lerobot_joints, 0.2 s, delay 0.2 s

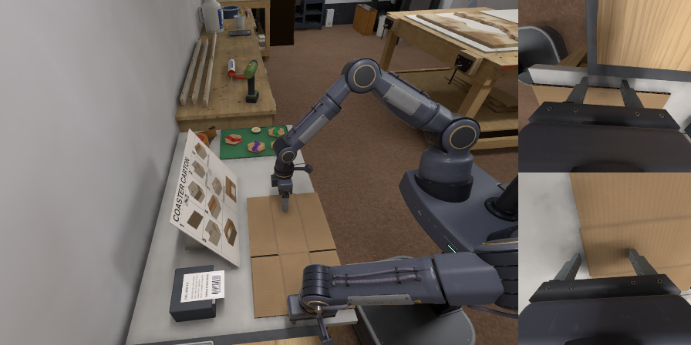R joints 18 55 2 76 -24 46 9, 554 -322 848, 1 7 -100, 17 98 7, 90. L joints -2 74 11 55 -33 57 -75, 624 90 837, -1 -5 -100, 99 -17 0, 60. Torso joints 583. Base. Camera 787 296 1591, -17 -72 -68, -97 25 -3
{"right_j1.pos": 17.9, "right_j2.pos": 54.9, "right_j3.pos": 1.8, "right_j4.pos": 76.4, "right_j5.pos": -23.8, "right_j6.pos": 45.7, "right_j7.pos": 9.1, "right_grip.pos": 82, "left_j1.pos": -2.1, "left_j2.pos": 74.1, "left_j3.pos": 10.5, "left_j4.pos": 55.5, "left_j5.pos": -32.6, "left_j6.pos": 57.2, "left_j7.pos": -75.1, "left_grip.pos": 54, "t1.pos": 583.4, "forward.pos": 0.0, "left.pos": 0.0, "turn_left.pos": 0.0}

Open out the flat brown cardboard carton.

{"right_j1.pos": 16.3, "right_j2.pos": 55.6, "right_j3.pos": 1.7, "right_j4.pos": 76.8, "right_j5.pos": -23.6, "right_j6.pos": 45.0, "right_j7.pos": 10.7, "right_grip.pos": 82, "left_j1.pos": -3.3, "left_j2.pos": 74.9, "left_j3.pos": 10.4, "left_j4.pos": 55.3, "left_j5.pos": -32.6, "left_j6.pos": 56.9, "left_j7.pos": -73.9, "left_grip.pos": 55, "t1.pos": 583.4, "forward.pos": 0.0, "left.pos": 0.0, "turn_left.pos": 0.0}
